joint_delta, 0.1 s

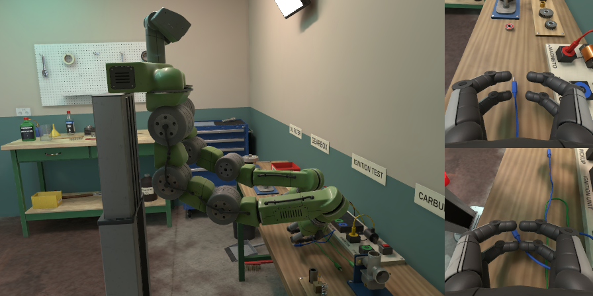R joints 13 -2 54 48 105 -149 49, 492 -133 41, -13 68 -72, 98 19 1, 2, tips 18 -10 127, 18 8 125, -18 8 125, -18 -8 125. L joints -27 20 39 33 10 -145 -106, 552 151 51, 1 77 -64, 100 -1 0, 21, tips 18 19 131, 18 -19 131, -18 -19 131, -18 19 131. Torso joints 729. Base. Camera 147 -1241 585, 8 98 -20, 100 -8 -3

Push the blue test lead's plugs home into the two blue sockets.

R462493503530436490498502t500496504i500506506m500507506r500494506 L500500500500500500500501t500501501i500500500m500500500r500500500 B500500500
